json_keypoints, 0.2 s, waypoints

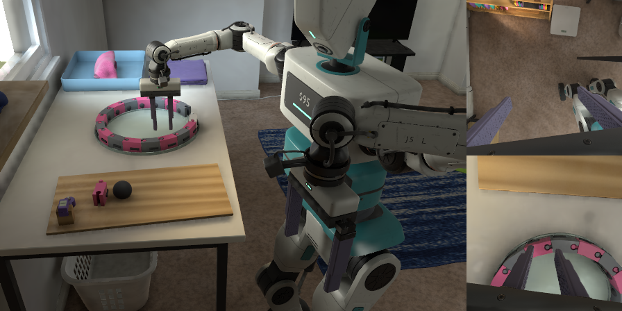R 377 -510 99, 0 0 -100, 97 -25 -1, 41. L 319 353 276, 0 0 -100, 0 -100 0, 128. Base. Camera 663 817 821, -33 -78 -53, -93 36 3
{"right": {"points": [377.9, -510.5, 219.2, 347.8, -502.5, 99.4, 406.7, -517.7, 99.1]}, "left": {"points": [319.2, 352.7, 396.0, 319.3, 278.8, 275.9, 319.2, 426.8, 276.0]}, "base": [0.0, 0.0, 0.000]}

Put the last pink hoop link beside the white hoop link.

{"right": {"points": [452.2, -441.6, 218.3, 423.1, -434.2, 98.3, 481.8, -449.7, 98.4]}, "left": {"points": [319.8, 352.1, 395.9, 319.9, 278.1, 275.9, 319.8, 426.1, 275.8]}}
